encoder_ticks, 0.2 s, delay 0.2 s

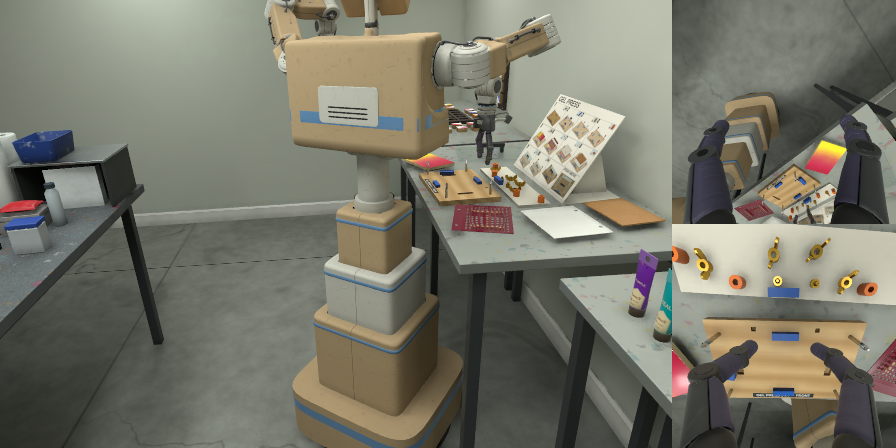R joints 103 23 -119 102 -65 7 -51, 384 -208 928, -1 0 -100, -79 -61 1, 62, tips 0 -39 146, 0 40 147. L joints 144 42 -143 90 -79 37 -64, 392 429 1131, 0 0 -100, 99 -12 0, 126, tips 0 75 146, 0 -74 147. Torso joints 554. Base. Camera -1214 -738 1412, 74 54 -40, 57 -82 -6
3225,2312,696,3203,1313,2133,1470,62,0,-39,146,0,40,147,3685,2525,425,3067,1145,2464,1325,126,0,75,146,0,-74,147,554,0,0,2048

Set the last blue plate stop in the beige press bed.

3176,2339,643,3066,1361,2138,1314,62,0,-39,146,0,39,147,3685,2525,425,3067,1144,2464,1325,126,0,75,146,0,-74,147,554,0,0,2048
